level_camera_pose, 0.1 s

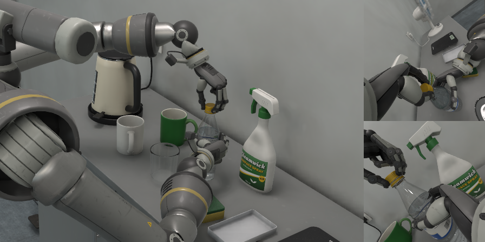R 116 749 1459, -28 10 95, 96 -1 28, 50, tips 14 8 106, 19 70 105, 4 71 105, -11 73 102, -23 75 92. L 117 653 1446, 1 100 0, -87 1 49, 19, tips 16 -23 104, 19 -52 105, 8 -57 105, -8 -36 47, -18 -35 43. Camera 865, 3 43 90, 100 -7 0
R529687615472510595596499528050t500500500i500500500m500500500r500500500l500500500 L529663612501600500413501549019t500500500i500500500m500500500r500500500l500500500

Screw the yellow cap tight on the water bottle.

R529688614471511595596500529035t499537492i499480497m500492499r500492500 L529664612500600500416500555000t491466483i498515494m497517492r500501500
